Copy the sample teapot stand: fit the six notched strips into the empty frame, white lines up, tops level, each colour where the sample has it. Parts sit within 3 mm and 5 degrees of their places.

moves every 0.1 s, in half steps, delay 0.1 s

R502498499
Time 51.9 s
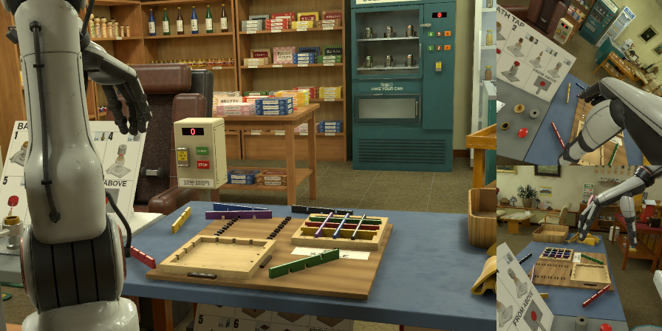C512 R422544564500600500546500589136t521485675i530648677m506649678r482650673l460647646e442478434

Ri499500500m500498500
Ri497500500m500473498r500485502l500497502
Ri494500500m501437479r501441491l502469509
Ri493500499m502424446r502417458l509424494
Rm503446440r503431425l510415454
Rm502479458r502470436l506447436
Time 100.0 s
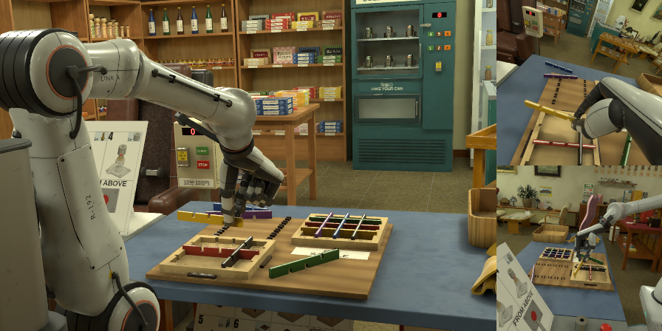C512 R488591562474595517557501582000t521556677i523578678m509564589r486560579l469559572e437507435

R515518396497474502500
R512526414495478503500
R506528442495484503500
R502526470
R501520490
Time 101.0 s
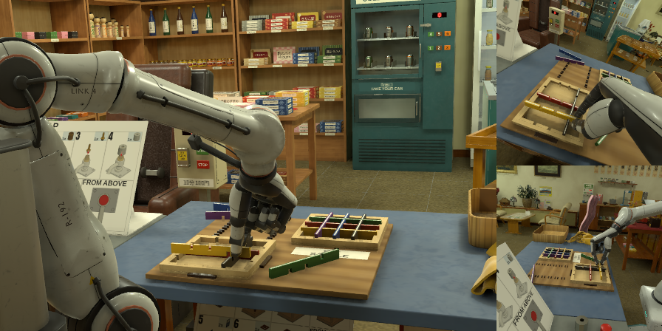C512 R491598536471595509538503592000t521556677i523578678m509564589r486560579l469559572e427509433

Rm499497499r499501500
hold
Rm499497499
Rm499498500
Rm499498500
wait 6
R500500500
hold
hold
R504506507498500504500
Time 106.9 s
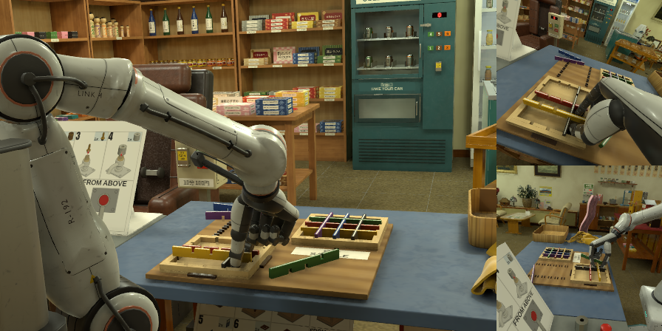C512 R492604538470594515538498592008t521545677i522586678m509562602r485558589l469556581e428509436

Rm500500503r500500503l501500502
hold
Rr500499502l501499501
Rr500499502
Rl500499501
hold
R500496500500498500500
R501492502499494498500
R501488502499490498500
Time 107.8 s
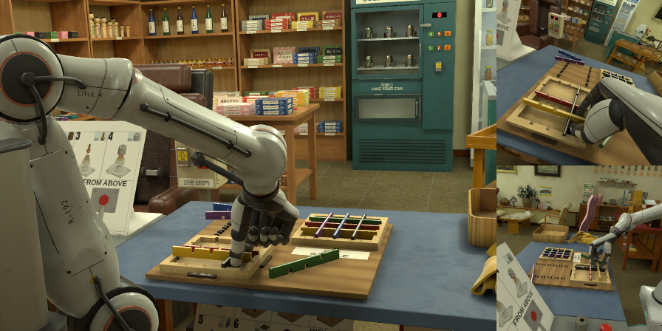C512 R492604538470594515538498592006t522546677i522586678m509562605r486557594l469555585e429509436

R499486503499488498500
R499490503500492500500
hold
R502498499
hold
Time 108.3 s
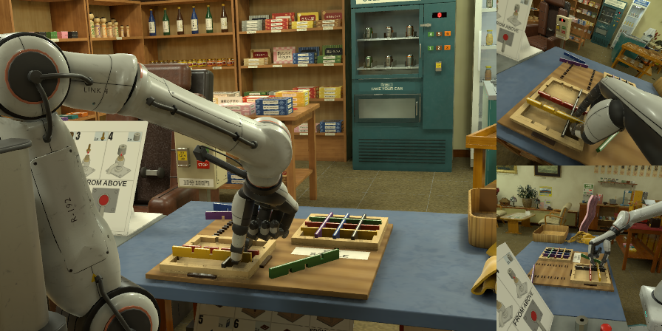C512 R492602539470595512531498595006t522546677i522586678m509562605r486557594l469555585e430508437

hold
Rt500505500i500496500
hold
Rt499505500i500495500
Rt500504500i501495500
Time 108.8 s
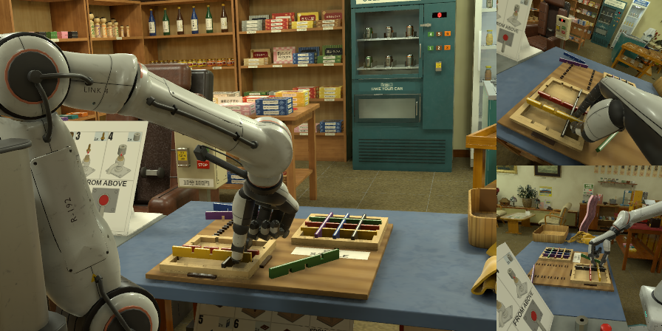C512 R492601539470595512531498595000t522551677i522583678m509562605r486557594l469555585e430508437

Rt500504500i501495500
Rt500505500i500495500
Rt500502499i500498499
Rt501507497i501493497m500500498r500500498l501501498
Rt501512495i502488495m500499495r500500496l501501496
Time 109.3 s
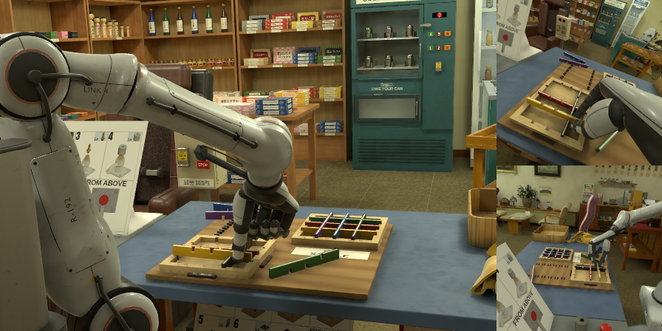C512 R492601539470595512531498595000t521554677i523579678m509562605r486557594l469555585e430508437

Rt501513496i502487496r500500496
Ri502488496m500500495r500500496l501501496
Rm500500495r500500496l501501496
Rr500501496
Rm500500496r500501496l500501497
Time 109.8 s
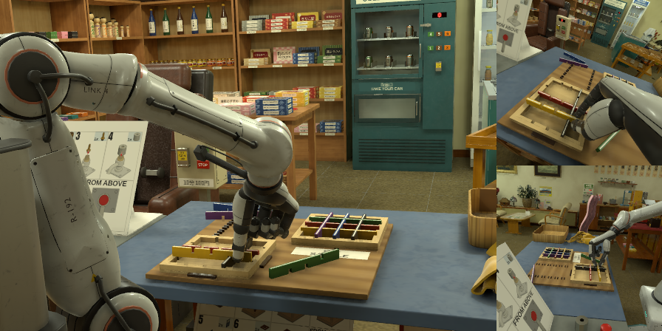C512 R492601539470595512531498595000t521554676i523577678m509561598r486557588l470557579e430508437

Rm500500496r500501496l500501497
R500496500
R500490500m500500496r500501496l500501497
R500484500
R500478500m500501497r500502498l500501498
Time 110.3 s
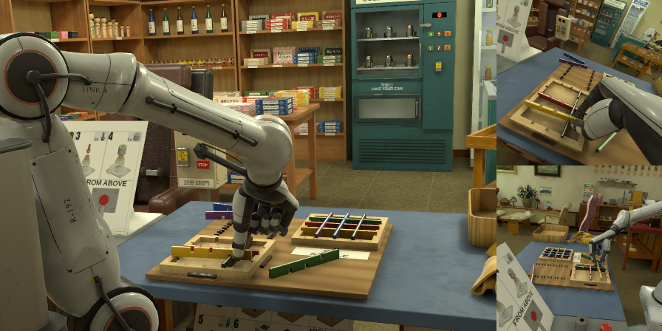C512 R492600539470595512531498595000t521555676i523577678m509562592r486559581l469559574e430508437

R500478500500502500500
R502484499497506499500m500502498r499502499
R502494499496508498500
R502504499497508499500
R502508499497506499500
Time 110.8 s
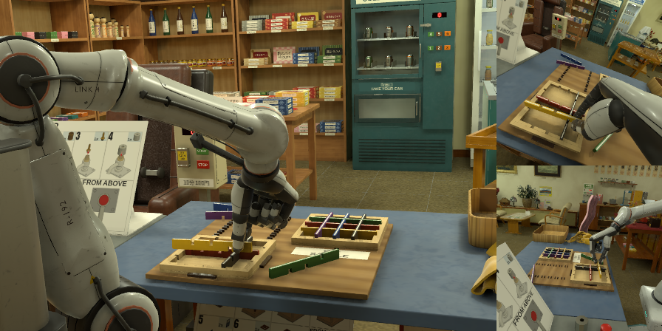C512 R492597539471595512536499593000t521555676i523577678m509564589r486561580l469559572e428509434

hold
R500500500
hold
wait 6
R501510497498502504500
R501518497497502507500
